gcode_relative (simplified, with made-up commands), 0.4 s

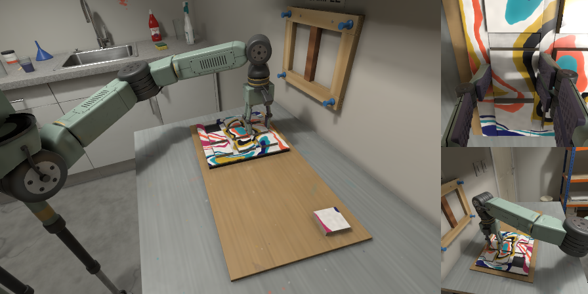R 827 119 42, 0 0 -100, -100 8 0, 54. Base. Camera 525 -485 459, 21 78 -60, 94 -32 -8

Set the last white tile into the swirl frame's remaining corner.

G91 G1 X-0.5 Y-0.9 Z5.4 A0.0 B0.0 C0.0 S68.2
